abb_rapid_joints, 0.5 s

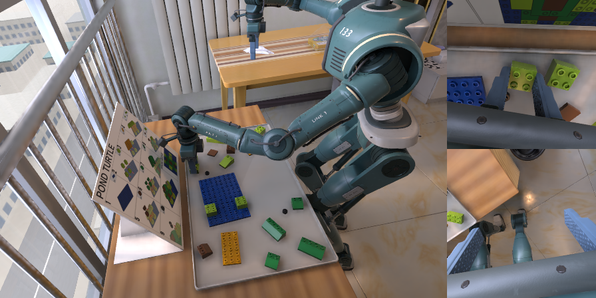R joints 96 52 -79 110 -81 103 -120, 420 -220 255, 0 0 -100, 0 -100 0, 110. L joints 53 23 -37 59 43 -98 25, 584 271 28, 0 -1 -100, 16 -99 1, 30. Torso joints 342. Base. Camera 286 943 700, 20 -74 -64, -98 -19 -8
T_ROB_R: MoveAbsJ [96.0,52.0,-79.3,110.1,-81.1,103.1,-120.4], vmax, fine, tool0;
T_ROB_R: g_MoveTo 110.0;
T_ROB_L: MoveAbsJ [53.4,23.5,-37.2,59.0,43.4,-98.0,25.3], vmax, fine, tool0;
T_ROB_L: g_MoveTo 30.4;
Set_torso [341.8];
Set_base [0.0,0.0,0.0];

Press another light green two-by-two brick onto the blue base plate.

T_ROB_L: MoveAbsJ [47.2,34.5,-30.4,73.6,46.9,-105.0,31.9], vmax, fine, tool0;
T_ROB_L: g_MoveTo 0.4;
Set_base [-0.1,0.0,0.0];
